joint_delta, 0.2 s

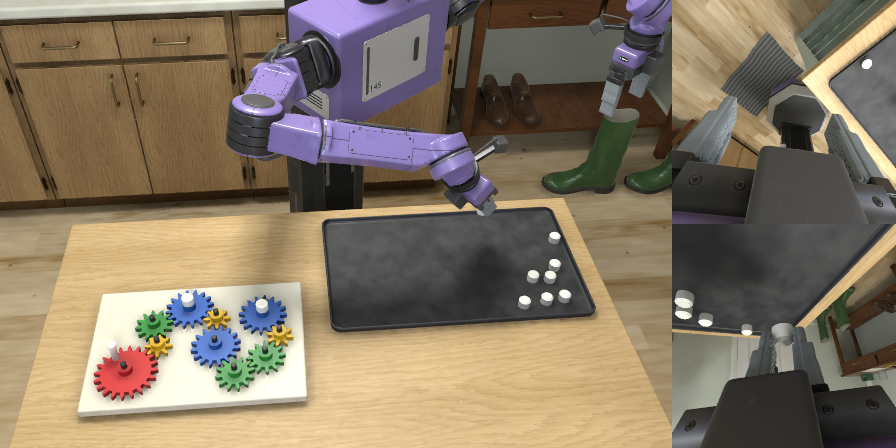R joints 114 53 63 110 -40 -60 153, 489 -103 984, 5 56 -83, -100 8 -1, 21. L joints 147 20 30 78 -3 -96 53, 556 211 1125, 0 0 -100, 0 -100 0, 94. Torso joints 732. Base. Camera 1094 -1007 1912, -55 48 -68, 66 75 -1

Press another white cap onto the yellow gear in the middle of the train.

R525636481547519417460479 L501500500500500499500500 B500500500
